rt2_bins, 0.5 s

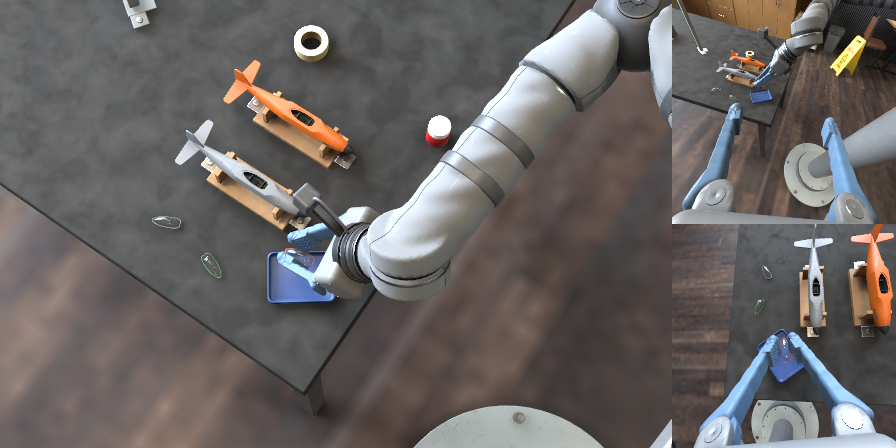R 546 -5 75, 55 15 -82, 27 -96 0, 13. L 362 235 257, 26 -83 -50, -95 -30 0, 124. Camera 290 197 1168, 21 -23 -95, -75 -66 -1

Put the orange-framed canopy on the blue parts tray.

0 125 132 111 127 128 131 232 128 128 128 128 128 128 0
